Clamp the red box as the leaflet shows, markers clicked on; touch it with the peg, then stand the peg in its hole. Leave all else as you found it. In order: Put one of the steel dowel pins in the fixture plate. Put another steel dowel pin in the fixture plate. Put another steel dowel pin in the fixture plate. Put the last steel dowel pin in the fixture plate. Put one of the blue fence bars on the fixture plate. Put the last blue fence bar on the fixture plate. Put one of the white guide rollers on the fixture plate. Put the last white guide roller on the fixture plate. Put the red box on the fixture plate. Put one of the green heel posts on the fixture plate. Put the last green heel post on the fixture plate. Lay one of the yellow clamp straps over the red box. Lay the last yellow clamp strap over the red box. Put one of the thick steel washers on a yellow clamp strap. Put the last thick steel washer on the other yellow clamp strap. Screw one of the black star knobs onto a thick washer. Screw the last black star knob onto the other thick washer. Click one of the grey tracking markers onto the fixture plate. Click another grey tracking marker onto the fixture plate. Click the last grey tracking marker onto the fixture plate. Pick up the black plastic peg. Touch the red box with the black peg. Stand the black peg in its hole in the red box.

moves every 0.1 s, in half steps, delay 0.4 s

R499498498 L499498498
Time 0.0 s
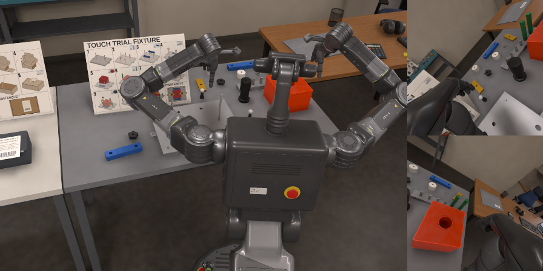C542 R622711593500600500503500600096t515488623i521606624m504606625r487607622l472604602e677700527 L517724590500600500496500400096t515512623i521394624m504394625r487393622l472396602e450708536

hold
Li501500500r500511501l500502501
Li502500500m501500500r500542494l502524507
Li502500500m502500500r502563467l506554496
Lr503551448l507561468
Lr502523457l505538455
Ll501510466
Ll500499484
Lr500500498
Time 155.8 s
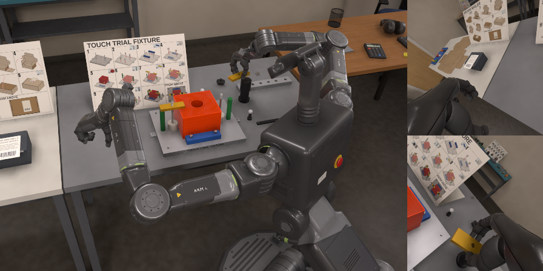C542 R544727598500600500444500583025t515526624i523567625m506566625r490543556l478542551e631691607 L424718484500600500596500473061t515491625i524415625m506416626r490459566l478460559e474706412

R460500428498522501500e422434447
R480518461500514500500e453470468
R494516485t500515496
hold
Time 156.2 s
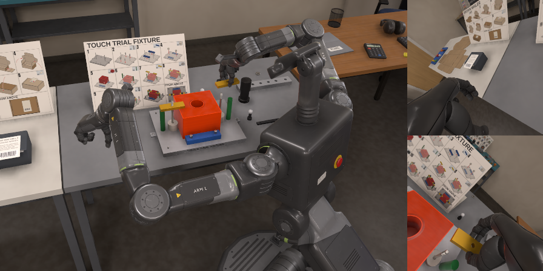C542 R530723577500600500465500594025t515526624i523567625m506566625r490543556l478542551e604676599 L424718483500600500596500473061t515491625i524415625m506416626r490459566l478460559e474706412

R503498501498500501500
hold
hold
R504498498501500502500
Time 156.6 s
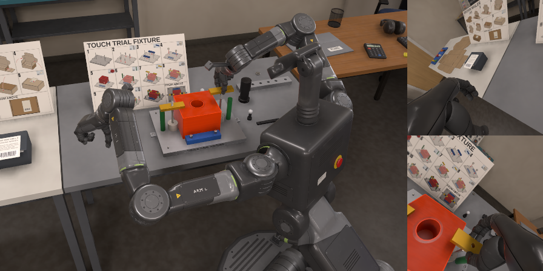C542 R527726572501600500471500596025t514526624i523566625m506566625r490543556l478542551e598673595 L424718484500600500596500473061t515491625i524415625m506416626r490459566l478460559e474706412

R504498498502498504500
R506500499
R504500500
R503502501
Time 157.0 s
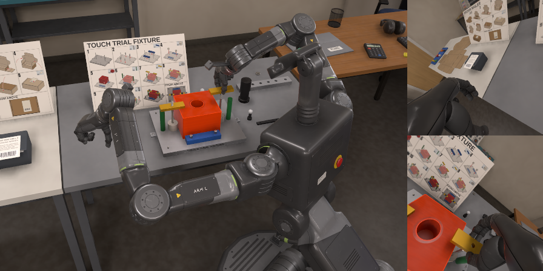C542 R527726572500600500471500596025t514526624i523566625m506566625r490543556l478542551e598673595 L424718483500600500596500473061t515491625i524415625m506416626r490459566l478460559e474706412

R502506499
R502510499
R504512498
R504510500
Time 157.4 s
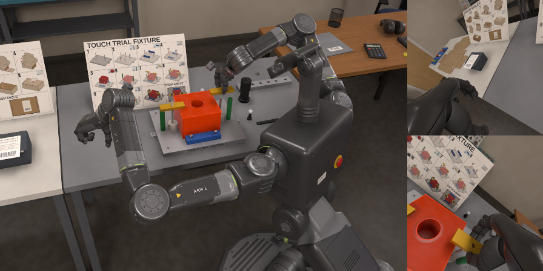C542 R527726572499600500470499595025t514526624i523566625m506566625r490543556l478542551e599673595 L424718483500600500596500473061t515491625i524415625m506416626r490459566l478460559e474706412

R504510500
R503508501
R502510499
R502510499
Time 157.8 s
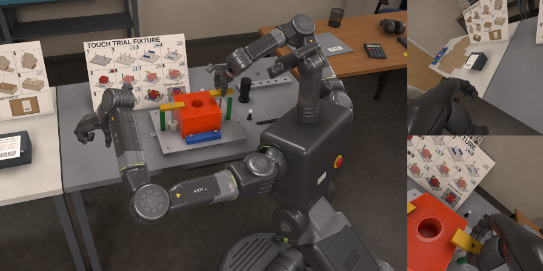C542 R527729572499600500470499595025t514526624i523566625m506566625r490543556l478542551e598674596 L424718483500600500596500473061t515491625i524415625m506416626r490459566l478460559e474706412

R502510499
R503510501
R504510500
R504510500
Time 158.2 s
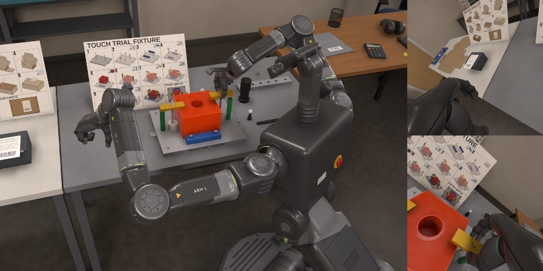C542 R527731572499600500470499595025t514526624i523566625m506566625r490543556l478542551e597675596 L424718483500600500596500473061t515491625i524415625m506416626r490459566l478460559e474706412

R503510501
R503510501
R502510499
hold
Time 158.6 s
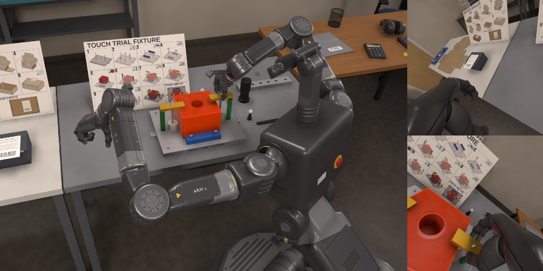C542 R527734572499600500470499595025t514526624i523566625m506566625r490543556l478542551e597677597 L424718483500600500596500473061t515491625i524415625m506416626r490459566l478460559e474706412

hold
R504498500
hold
hold
